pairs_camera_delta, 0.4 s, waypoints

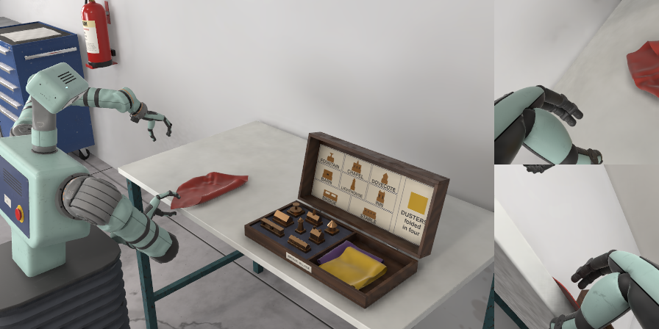R -251 140 1918, 87 5 48, 20 -95 -25, 50, tips 12 8 105, 18 70 106, 3 70 106. L -321 -107 2067, 15 86 49, -86 36 -37, 44, tips 13 -11 104, 18 -67 106, 3 -67 106. Base. Camera 953, -3 -90 -43

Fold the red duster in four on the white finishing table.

R: position x=+1 y=-1 z=+1 rotation rx=+0.0 ry=-0.1 rz=+0.1 grip=-3 thumb thumb_x=+0 thumb_y=+2 thumb_z=+0 index index_x=+0 index_y=-2 index_z=+0 middle middle_x=+0 middle_y=-2 middle_z=+0 | L: position x=+0 y=+0 z=+0 grip=+1 thumb thumb_x=+0 thumb_y=+0 thumb_z=+0 index index_x=+0 index_y=+0 index_z=+0 middle middle_x=+0 middle_y=+0 middle_z=+0 | base forward=+0 left=+0 turn_left=+0.0
